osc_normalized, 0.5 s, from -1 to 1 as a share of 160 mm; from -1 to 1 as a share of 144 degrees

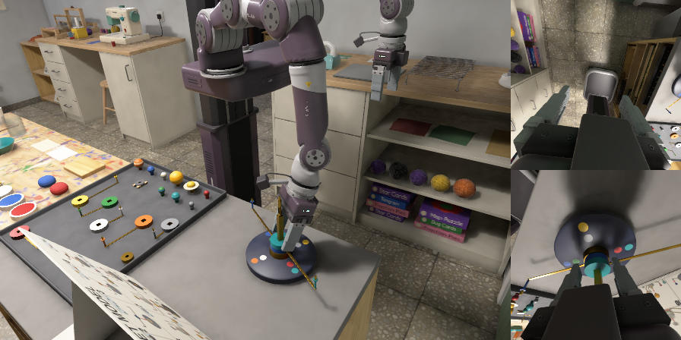R 396 -356 64, -17 -28 -95, 85 -53 0, 58. L 396 119 283, 0 0 -100, 0 -100 0, 94. Base. Camera 784 -838 621, -60 62 -51, 74 67 -6

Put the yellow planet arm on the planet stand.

[-0.010, -0.014, 0.210, 0.000, 0.000, -0.003, -0.23, 0.000, 0.000, 0.000, 0.000, 0.000, 0.000, -1.00, 0.000, 0.000, 0.000]
